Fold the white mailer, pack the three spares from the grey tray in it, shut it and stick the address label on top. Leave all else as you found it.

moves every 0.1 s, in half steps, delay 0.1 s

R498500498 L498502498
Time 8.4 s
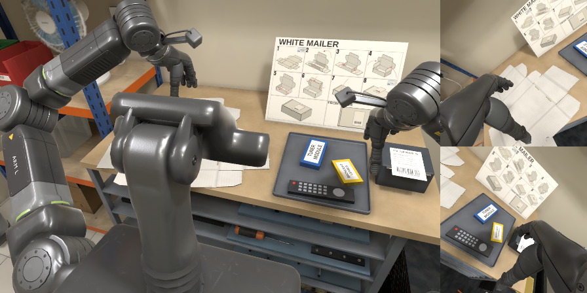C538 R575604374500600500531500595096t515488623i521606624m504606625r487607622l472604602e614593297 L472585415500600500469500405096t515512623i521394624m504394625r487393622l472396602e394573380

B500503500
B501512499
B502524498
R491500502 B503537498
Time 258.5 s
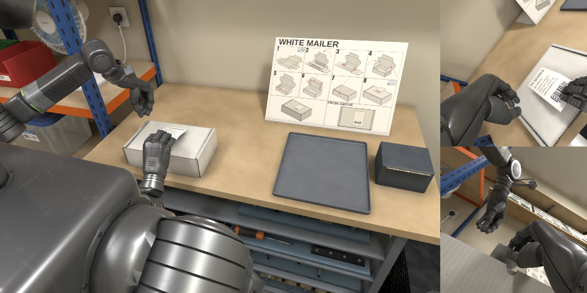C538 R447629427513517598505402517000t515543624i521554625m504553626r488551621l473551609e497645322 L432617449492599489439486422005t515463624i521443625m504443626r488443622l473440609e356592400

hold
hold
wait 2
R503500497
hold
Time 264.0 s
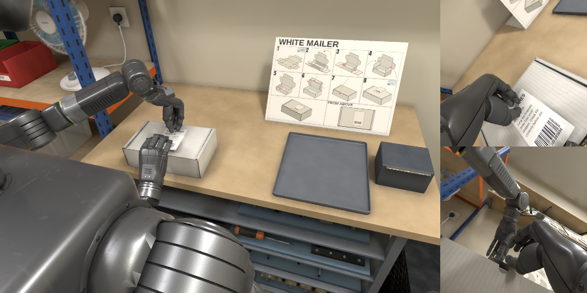C538 R446627419513517598505401516014t515532624i521561625m504562625r487562622l473564609e499647317 L454631446492599489441486421006t515464624i521443626m504442626r488443622l473440609e373599403

Li502483502
Lm499496502
R522500501500488500500t500499500i500501500
R556494496500466498500 Lm499496502
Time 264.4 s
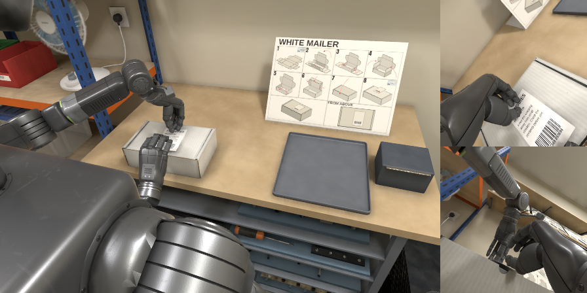C538 R446627420513517598505401516014t515532624i521561625m504562625r487562622l473564609e499647317 L454631447492599489441486421006t515464624i521442626m504442626r488443622l473440609e373599403

R592486489495454495500t500499500i500501500m500501500r500501500l500501500e664458480 Li501485503
R610478484487454493500e674438471
R616474484477458493500t500498500i500502500m500502500r500502500l500502500e664422461 Lm500496502
R620470485471462492500e653408455 Li501486503
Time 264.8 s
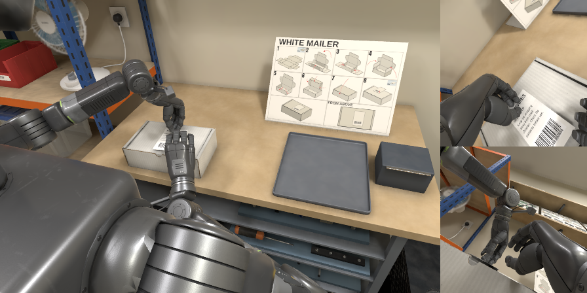C538 R463624417485522596496403522016t515531624i521562625m504562625r487563622l472565609e525640313 L454631447492599489441486421006t515464624i521442625m504443626r488443622l473440609e373599403

R618468484469466491500i500502500m500502500r500502500l500502500e637394453
R620468483467468491500
R595476485473476492500 Lm500496501
R553490493
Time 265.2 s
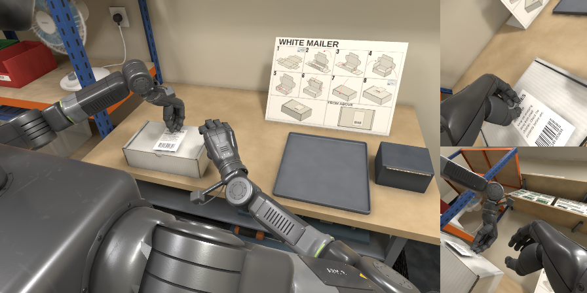C538 R485618412466544583483410540020t515530624i521564625m504565625r487565622l472567609e553620304 L454631447492599489441486421006t515464624i521443625m504443626r488443622l473440609e373599403

R512502501496496499500
Li501486503
Lm500497501
Lm500498501
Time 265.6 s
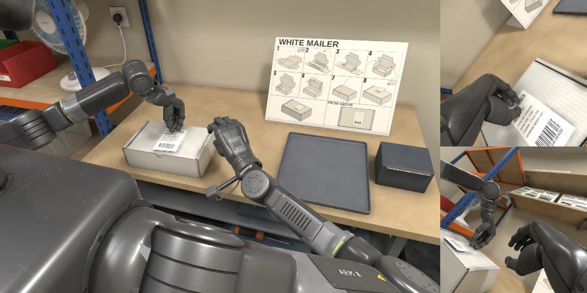C538 R489617412464547581481412543020t515530624i521564625m504565625r487565622l472567609e558614301 L454631447492599489441486421006t515464624i521443625m504442625r488443622l473440609e373599403

hold
R499504504
hold
Lm500499501
hold
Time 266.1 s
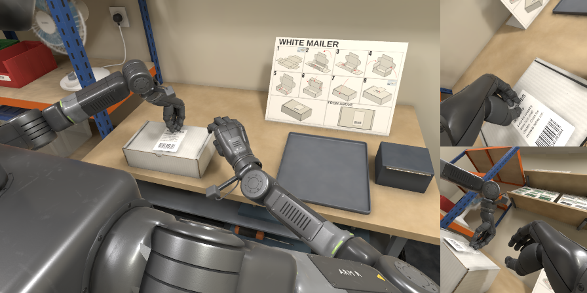C538 R489617412464547581481412543020t515530624i521564625m504565625r487565622l472567609e557614301 L454632447492599489441486421006t515464624i521443625m504442625r488443622l473440609e373599403

hold
L489520494
L477516485497498503500
L469514473495494505500m500500501
R498502502 L471518463490492508500i500492502m500501500
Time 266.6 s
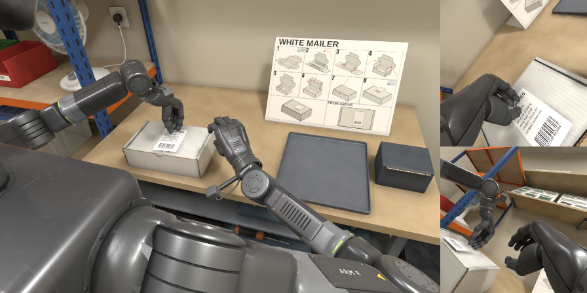C538 R489617412464547581481412543020t515530624i521564625m504565625r487565622l472567609e557614301 L453631445492599489441486420011t515464624i522435627m504441626r488443622l473440609e372599402

L477520456488492510500i499499500m500502499
L482520449485492511500i499507499
L483520447483490511500i499514498
L485516448483490511500i500515498
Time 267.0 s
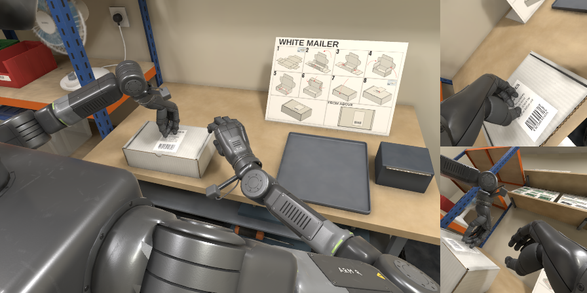C538 R489617412464547581481412543020t515530624i521564625m504565625r487565622l472567609e557614301 L450630437490598483447480418013t515464624i521430628m504443626r488443622l473440609e369599402

L486512450485492511500i500512498
L488508448488492510500i500509498
L493502454488492508500
L503500458491492506500i500501500
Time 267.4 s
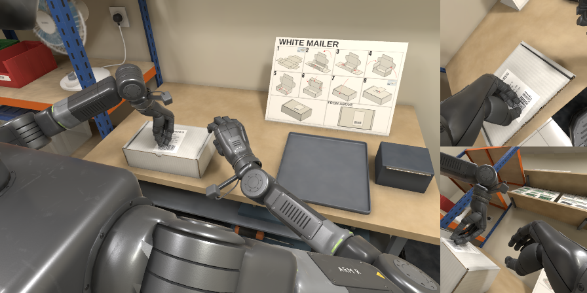C538 R489617412464547581481412543020t515530624i521564625m504565625r487565622l472567609e557614301 L447632428486596474453471417005t515464624i521445625m504443625r488443622l473440609e369600401

L518502465493494505500i500498500
L532506476
L534510495502502500500i500498500
L525512516507506497500
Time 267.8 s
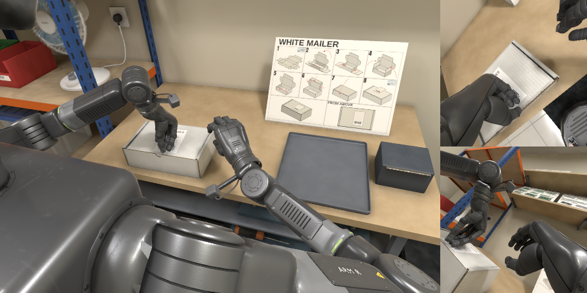C538 R489617412464547581481412543020t515530624i521564625m504565625r487565622l472567609e557614301 L451632422485594470457466416005t515464624i521444625m504443625r488443622l473440609e373601402

L516512532508508493500
L508512540509510494500
L505512546509510494500i501494502m500496501
L505512546509510494500i501492503m500495503
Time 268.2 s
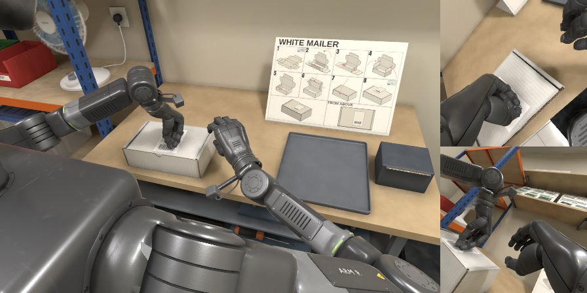C538 R489617412464547581481412543020t515530624i521564625m504565625r487565622l472567609e557614301 L455633428486596476451472417001t515464624i521449623m504447623r488443622l473440609e375601402

L505512546509510494500i501490503m500493503
L505512546509510494500i501489504m499493504
L504512548511508494500i501487504m499492504
L506512548511508494500i501486504m499491504
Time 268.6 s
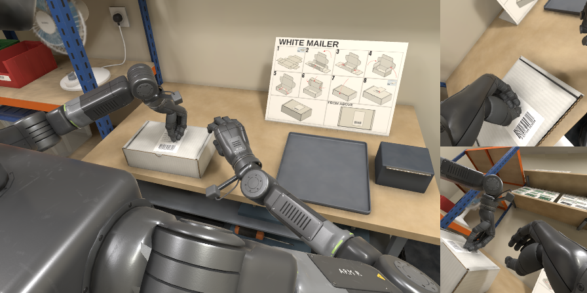C538 R489617412464547581481412543020t515530624i521564625m504565625r487565622l472567609e557614301 L457632437489598483444480419001t515464624i521449623m504447623r488443621l473440609e376601402

L504514540507508495500i501485504m499490504
Li501485504
Li501485504m500490504
Li500485504
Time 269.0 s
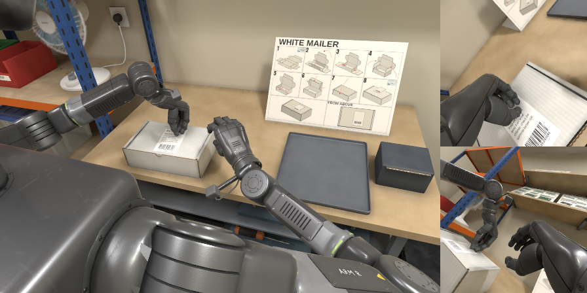C538 R489617412464547581481412543020t515530624i521564625m504565625r487565622l472567609e557614301 L458632443491599488441485421003t515464624i521446624m504445624r488443621l473440609e376600402

Li500485504
R500502500t500497500i500503500m500503500r500502500l500503500 L495512505t500503500i500482504m499488504r500497500l500497500
R502498492t500496500r500503500 L489478502500498500500i501481504m499487504
R501494484 L482444498500498498500t500503500i501480503m499487503r500496500l500497500
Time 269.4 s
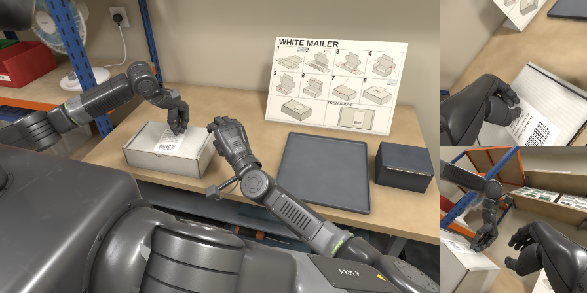C538 R488617412464547581481412542023t515528624i521566625m504566625r487567622l472569609e557614301 L458631443491599488441485421010t515465624i521441626m504440626r488441621l473439609e376600402

R503492478t501496500i500504500m500504500r500504500l500504500 L468430489501496494500t500504500i500490500m500494500r500496500l500496500
R502488472i500503500m500503500l500503500 L449442481500494492500i500506498m501504498l500497500
R500488471t500494500i500506500m500506500r500505500l500505500 L436462474498494489500t500505501i500507498m501503498r500495500l500495500
R500490471t500497500i500502500m500502500r501502500l500502500 L432474471499494487500i500506498m500502498
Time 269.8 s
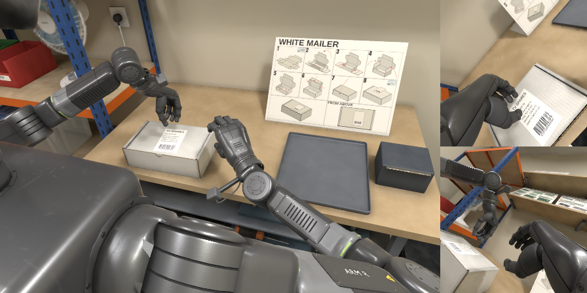C538 R489615407464547581481412543031t515524624i521570625m504570625r487571622l472573609e560611298 L451620441496599488443488419023t515469624i521430627m504433627r488437621l473434609e370597403

R501490474t500494500i500506500m500506500r501506500l500506500 L432480471499492487500t500506500i500499499m500497499r500494500l500494500
R503490474t500498500i500502500m500502500r500503500l500503500 L432480473498492489500t500502500i499500500m500499500r500498500l500498500
R503488474t500493500i500506500m501506500r500507500l500506500 L432480473498492489500t500507500i500495500m500494500r500494500l500494500
R501490474t500498500i499502500m501502500r500502500l500502500 L432480473499492487500t500502500i500498500m500498500r500498500l500498500e421488467
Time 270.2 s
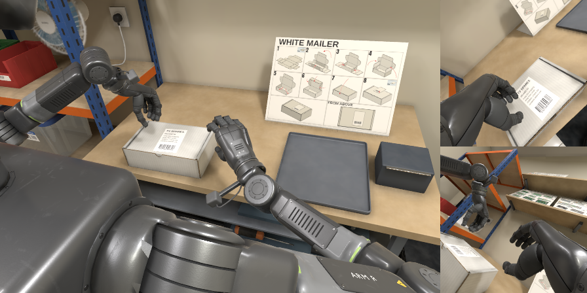C538 R490612402464547581481412543042t515519624i522575625m504575625r488576622l472578609e562608294 L438615435505599488446492416028t515474625i521432626m504432626r488432621l473429609e355597398

R501490474t500493500i499507500m500507500r500506500l501504500 L432480471499494487500t500507500i500493500m500493500r500493500l500493500
R501490476i500505500l500504500 L432480471499494487500t500501500i500499500m500499500r500499500l500499500
R503494484l500504500 L434480474501492488500t500506500i500494500m500494500r500494500l500494500
L432482473499492487500t500502500i500499500m500499500r500499500l500499500
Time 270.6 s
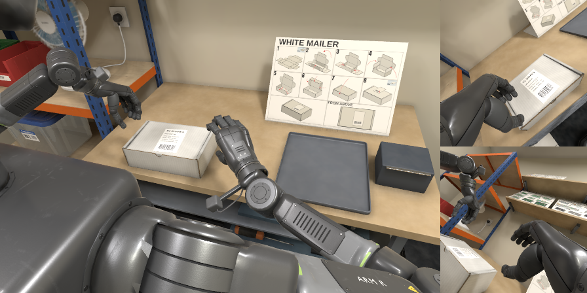C538 R490610398464547581481412543055t515512624i521582625m504582625r488582622l472584609e564605290 L425611430514598488450497414038t515479625i521427625m504426626r488426622l473424609e340595391

Rl500501500 L432482473498492489500t500507500i500494500m500494500r500493500l500494500
L438482475498494489500t500508500i500493500m500493500r500493500l500493500
L459488483
Lr500497500
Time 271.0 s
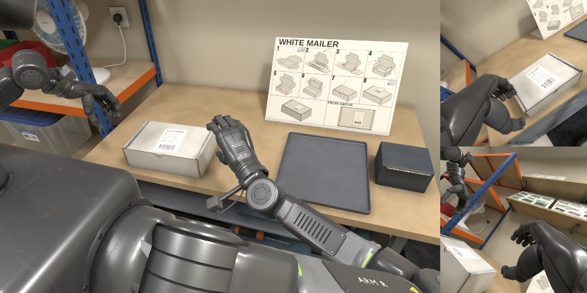C538 R490610397464547581481412543057t515511624i521582625m504583625r488583622l472585609e564604290 L412606425522597489454500411053t515487625i521419626m504419626r488418622l473416609e325590380

hold
R502504500
hold
hold
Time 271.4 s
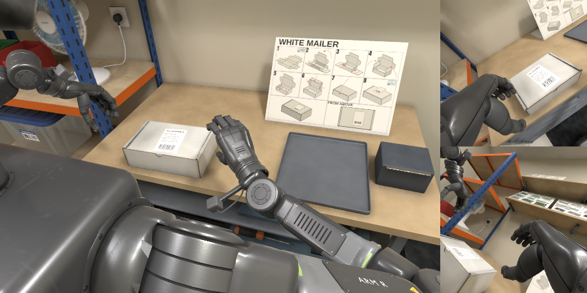C538 R490610397464547581481412543057t515511624i521582625m504583625r488583622l472585609e564604290 L412606425523597488454500411057t515489625i521417626m504417626r488417622l473415609e322588377

hold
R501500496
R501500494
hold
hold
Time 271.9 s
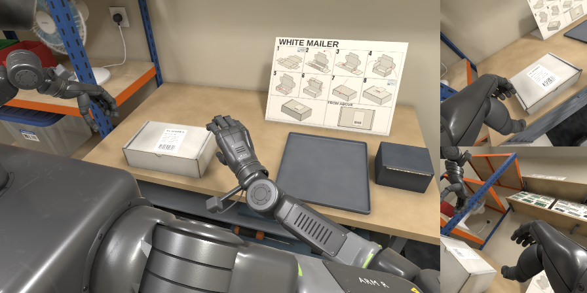C538 R490609397464547581481412543057t515511624i521582625m504583625r488583622l472585609e564604289 L412606425523597488454500411057t515489625i521417626m504417626r488417622l473415609e322588377

hold
hold
hold
hold
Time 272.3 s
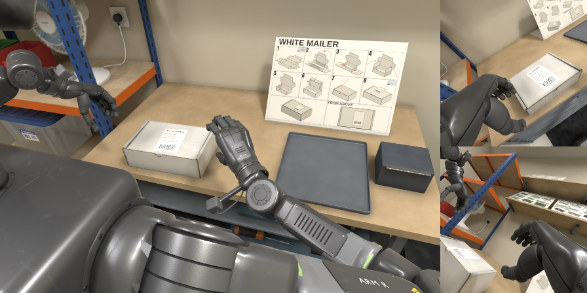C538 R490609397464547581481412543057t515511624i521582625m504583625r488583622l472585609e564604289 L412606425523597488454500411057t515489625i521417626m504417626r488417622l473415609e322588377

hold
hold
hold
hold
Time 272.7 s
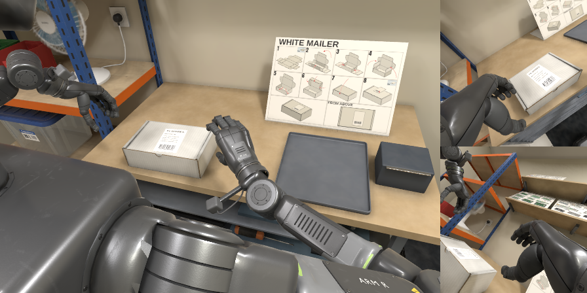C538 R490609397464547581481412543057t515511624i521582625m504583625r488583622l472585609e564604289 L412606425523597488454500411057t515489625i521417626m504417626r488417622l473415609e322588377

done
